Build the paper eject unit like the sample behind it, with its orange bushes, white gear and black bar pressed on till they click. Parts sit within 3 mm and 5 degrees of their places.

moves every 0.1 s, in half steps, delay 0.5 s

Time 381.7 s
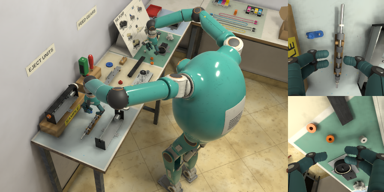C546 R528811659511599511440497580034t500474629i512525631m488525630e592728648 L442811511500600500592500461028t500523629i512478631m488478631e480720457

hold
hold
Rt500504500i500496500m500496500 Lt500497500i500504500m500504500
Rt500505500i500495500m500495500 Lt500496500i500505500m500505500
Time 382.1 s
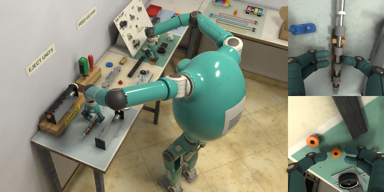C546 R527822655511599511439498580034t500474629i512525631m488525631e589734647 L442822507500600500592500462028t500523629i512478631m488478631e479723458

Ri500495500m500495500 Li500505500m500505500
Rt500503500i500495500m500495500 L500500500t500497500i500505500m500505500
Rt500502500i500495500m500495500 Lt500497500i500505500m500505500
Rt500503500i500495500m500495500 Lt500497500i500505500m500505500
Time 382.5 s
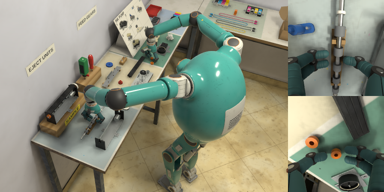C546 R527823655511599511439497580034t500474629i512525631m488525631e589735647 L442823507500600500592500462028t500523629i512478631m488478631e479723458

Rt500503500i500495500m500495500 Lt500496500i500505500m500505500
Rt500504500i500495500m500495500 Lt500496500i500505500m500505500
Rt500504500i500495500m500495500 Lt500496500i500501500m500501500
Rt500499500i500495500m500500499 Lt500499498i500502498m500502498
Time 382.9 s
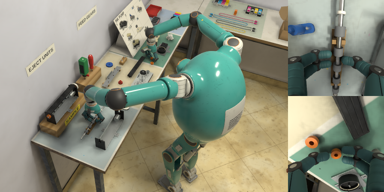C546 R527823655511599511439498580024t500478630i512519631m488519631e589735647 L442823507500600500592500462019t500519630i512483631m488483631e479723458

Rt500502497i500498498m500498498 Lt500496496i500505497m500505497
Rt500506496i500496497m500495497 Lt500493495i500508496m500507496
Li500507496m500507496
Lt500492496i500508496m500508496
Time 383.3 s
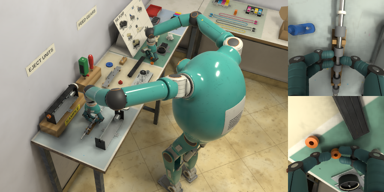C546 R527823655511599511439498580015t500482630i512513631m488514631e589735647 L442823507500600500592500462010t500516630i512489631m488489631e478723458

Rt500507498i500495498m500494498
Ri500495497
hold
R500500500 L500496500
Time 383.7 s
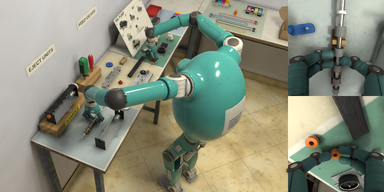C546 R527823655511599511439498580014t500482629i512512631m488513630e589735647 L442823508500600500592500462008t500515629i512490630m488490630e478723458

R500492500 L500482500
R500482500t500507496i500494496m500493496e501482499 L503460500
R500470500i500493496 L512434495
R500464500 L525416486
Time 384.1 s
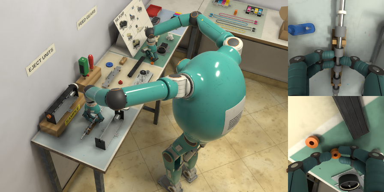C546 R527823655511599511439498580013t500483629i512512631m488513631e589735647 L442823507500600500592500462008t500514629i512490630m488490630e478723458

R500460500 L551416473
R500454500 L576428458e571476433
R500446500 L592464449500502500500
R500440500 L593502451
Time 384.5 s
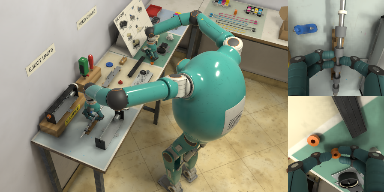C546 R527820655511599511439498579013t500483629i512513631m488513631e589733647 L443817507500600500592500462008t500515629i512490630m488490630e480722457

R500448500 L565526465
R499462501 L531530483
R499480501 L507520496
hold
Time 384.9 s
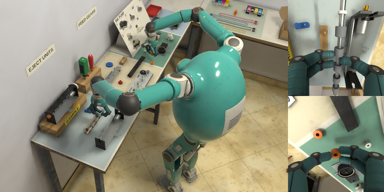C546 R527810655511599511439498579013t500483629i512513631m488513631e591728648 L455800500499600500592501462008t500515629i512490630m488490630e492716445

R501498501 L500500500
Rt500506498
R500500500
hold
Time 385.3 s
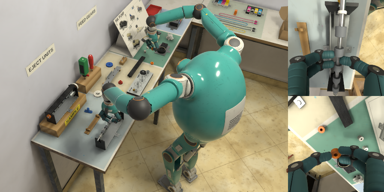C546 R527801654511599511439497579013t500483629i512513631m488513631e592723648 L467805494499600500592501461008t500515629i512490630m488490630e502713437

hold
hold
L501506501497498500500
Rt500507497m500492496 L503514503496498501500
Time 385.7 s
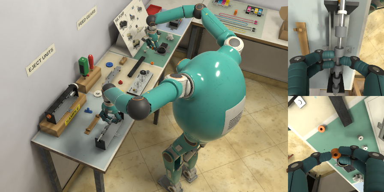C546 R527800655511599511439498579013t500483629i512513631m488513631e593722648 L467806494500600500592500461008t500515629i512490630m488490630e502713438

Ri500492495 L503518503
Rt500508496m500492495 L501520501499500501500
L500520500
L499520499
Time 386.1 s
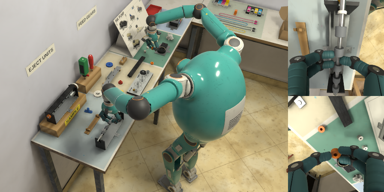C546 R527800655511599511439498579013t500483630i512512631m488513631e593722648 L467806494500600500592500461008t500515629i512490630m488490630e502713438

L500514500
L500508500
Rm500491495 L500504500
hold
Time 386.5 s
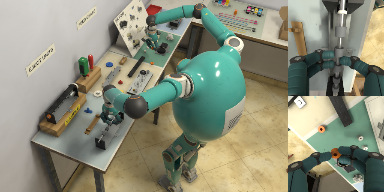C546 R527800655511599511439498579013t500482630i512512631m488513631e593722648 L468810494499600498592500462008t500515629i512490630m488490630e499714439

hold
R501498504 Lt500496498i500504498m500504498
R503496506 L500498500t500500499i500501500m500501500
R504496510 Lt500501500i500499500m500499500
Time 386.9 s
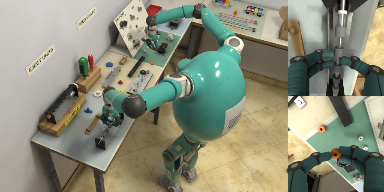C546 R527800655511599511439498579013t500482630i512512631m488513631e593722648 L468813494499600498592500462008t500515629i512490630m488490630e497714441

R505494512 L500496500t500502500i500497500m500497500
R506494513 L500480500t500503500i500496500m500496500
R505494512 L503462506500496500500t500508501i500490500m500491500
R505494512e503490500 L511450527500474500500t500509500i500488500m500488500
R505494512 L521446553501448501500
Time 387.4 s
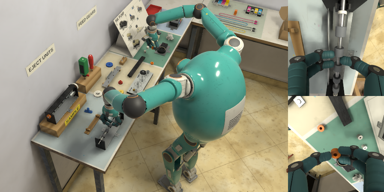C546 R528799656511599511439498579013t500482630i512512631m488513631e593722648 L467813494499600498592500462009t500516629i512490631m488489631e497714441

R504494513 L533460581503432500500
R505494514 L540480598504426502500t500501500
R505496512 L544494606503422500500
R505496512 L543498607504420499500
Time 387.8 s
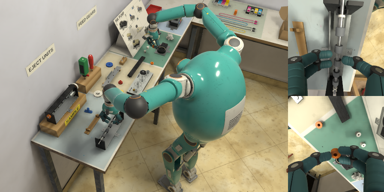C546 R529798658511599511439498579013t500482630i512512631m488513631e594722648 L468808495499600498593500463018t500520629i512485631m488485631e499713439

R505494512 L544498608506418500500
R505494512 L546500610504418499500e430516601
R505494512 L547500611504416499500e438512616
R505494514 L547500614504412499500
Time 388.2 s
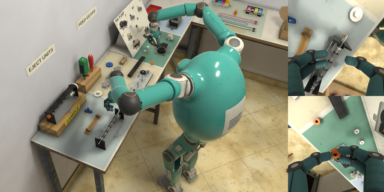C546 R530797661511599511439498579013t500482630i512512631m488513631e595720649 L474800511499600499600501509034t500526629i512476631m488476631e492715445

R506496513 L550502614504412499500
R505490512 L548498616506412497500
R505494512 L548500616506412497500e486510631
R505494512t500507496i500496498m500495497 L548500616504412496500e499506630
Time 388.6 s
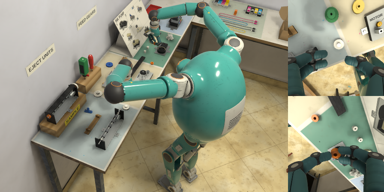C546 R531795663511599511439497579013t500482630i512512631m488513631e596720649 L485800538499600501572500570034t500526629i512475631m488475631e476719464

R505494512 L550500614504412496500
R505498512 L550502614504412496500
R504494513 L549500617506414495500
R505492514 L548500616506414495500
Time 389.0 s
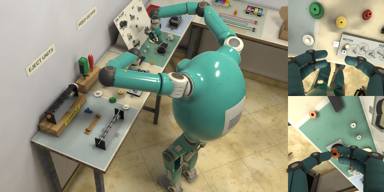C546 R532794666511599511439498579013t500482631i512511630m488512630e598720650 L495800560499600503522497597034t500526629i512475631m488475631e467722492

R506492513 L550500614506414495500e547504606
R505494512 L550500614506414495500
R505494512 L550502614505412493500
R505494512 L548508613505412493500
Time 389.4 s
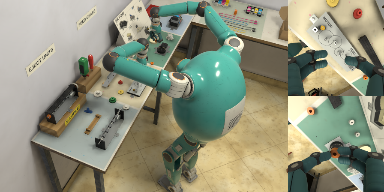C546 R533793668511599511439498579013t500482631i512511630m488511630e599720650 L505800585499600505457495590034t500526629i512475631m488475631e469725521

R505494512 L546522610505416493500
R505494512 L542538603505418493500
R505494512 L533544578506432495500
R504496510 L518542546504458496500
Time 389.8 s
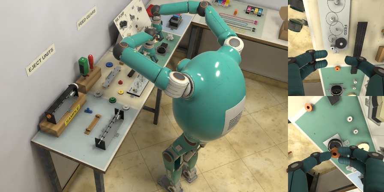C546 R534792672511599511439498579013t500482631i512511630m488511630e600719651 L517800614499600507408496538034t500526629i512475631m488475631e479726545

R503496506 L505530520503478497500
L500514506
Rt500508495i500497499
hold
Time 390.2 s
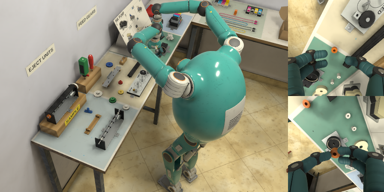C546 R536790674511599511439498579013t500482631i512511630m488511630e600719651 L527806638499600509403501477034t500526629i512475631m488475631e496732564

hold
L492532500
L483560499
L487564498
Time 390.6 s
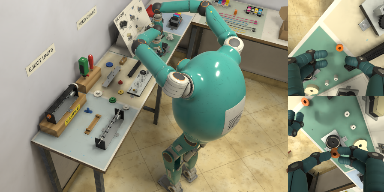C546 R536790675511599511439498579013t500482631i512511630m488511630e601719651 L529811642499599510407503462034t500526629i512475631m488475631e502737569

L494546500
L500526500
L500510500
hold
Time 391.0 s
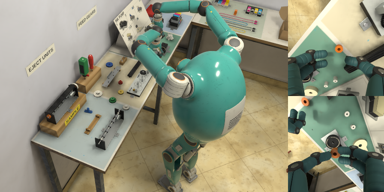C546 R536790675511599511439498579013t500482631i512511630m488512630e601719651 L528815642499599510407503463034t500526629i512475631m488475631e502739569

hold
Lt500494500i500504500m500505500
Li500505500
Lt500495500i500505500m500505500
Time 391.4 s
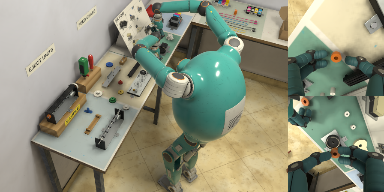C546 R536790675511599511439498579013t500482631i512511630m488512630e601719651 L526824642499599510407503463034t500526629i512475631m488475631e503745569

Lt500497500i500505500m500505500
Li500505500m500505500
Lt500498500i500505500m500505500
Lt500497500i500505500m500505500
Lt500496500i500505500m500505500
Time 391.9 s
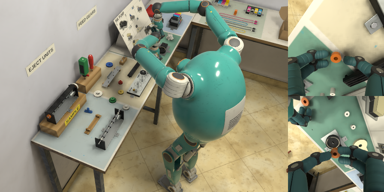C546 R536790675511599511439498579013t500482631i512511630m488512630e601719651 L526824642499599510407503463027t500522629i512478631m488478631e503745569

Rt500508494i500497499m500496498 Lt500501500i500500499m500505500
Li500500499m500506499
Lt500499499i500502499m500501499
Lt500494497i500504498m500501498
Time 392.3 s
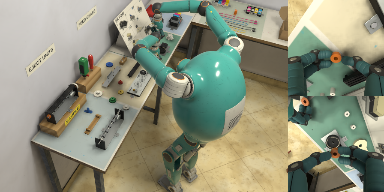C546 R536790675511599511439498579013t500482631i512511630m488512630e601719651 L526824642499599510407503463018t500519630i512484631m488484631e503745569

Lt500491496i500506498m500503498
Lt500494497
Lt500494497i500507497m500504498
Rt500506497i500494497m500493497
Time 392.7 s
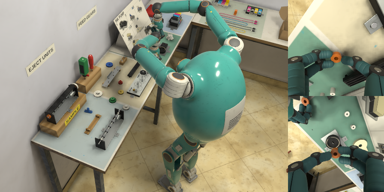C546 R536790675511599511439498579013t500483630i512512631m488513631e601719651 L526824642499599510407503463015t500520630i512485631m488489631e503745569

hold
hold
R504500499 L500476500t500493497i500508496m500505498
R507500496 L500452500
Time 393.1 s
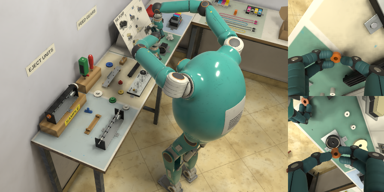C546 R536790675511599511439498579013t500483629i512513631m488513631e601719651 L526824642499599510407503463013t500517629i512485631m488489630e503745569

R510500496 L500436500
R512502495 L500432500m500505497
R512500495 L500420500i500509495
R509500495 L500418500
